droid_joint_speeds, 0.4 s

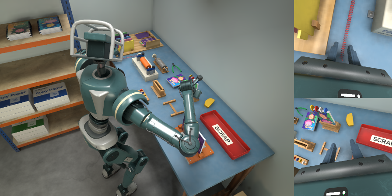R joints 57 74 -41 129 -109 75 36, 460 -275 1057, 62 18 -76, 26 -97 -1, 41. L joints 23 67 -17 62 -91 61 -41, 499 604 853, 52 -14 -84, -26 -97 0, 29. Torso joints 386. Base. Camera -306 -781 1898, 44 55 -71, 78 -62 0

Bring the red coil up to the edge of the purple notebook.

[0.00, 0.00, 0.00, 0.00, 0.00, 0.00, 0.00, 0.63, -0.08, 0.00, 0.02, 0.01, 0.04, -0.04, -0.03, 0.74, 0.000, 0.000, 0.000, 0.000]
